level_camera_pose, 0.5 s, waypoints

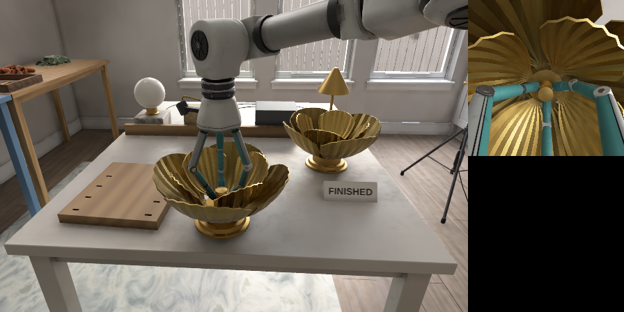R -28 345 551, 0 100 0, 84 0 55, 23, tips 0 -18 199, 15 9 198, -15 10 199. Base. Camera 418, 0 43 90, 100 1 0
R493586388500600500584500555023t500500500i500500500m500500500 B500500500

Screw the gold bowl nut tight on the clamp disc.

R493586388500600500591500460007t500515495i484490494m517484492
